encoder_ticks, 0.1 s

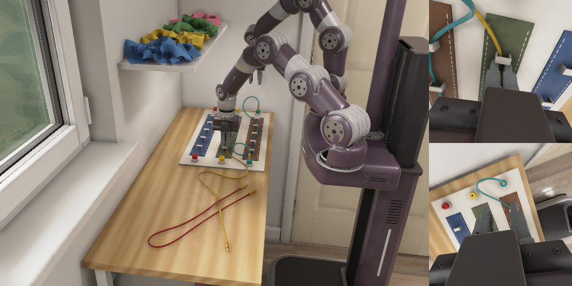R joints 29 1 27 103 -27 46 90, 340 -428 189, -6 -34 -94, -98 19 0, 30. L joints -39 56 -6 91 0 39 129, 428 -113 24, 0 0 -100, 100 -1 0, 8. Torso joints 646. Base. Camera 271 1200 713, 13 -88 -46, -99 -15 0
2379,2059,2358,3218,1741,2568,3076,30,1601,2679,1982,3082,2051,2494,3511,8,646,0,0,2048

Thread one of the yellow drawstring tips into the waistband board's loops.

2379,2059,2358,3218,1741,2567,3076,30,1578,2706,1971,3034,2049,2526,3536,0,646,0,0,2048
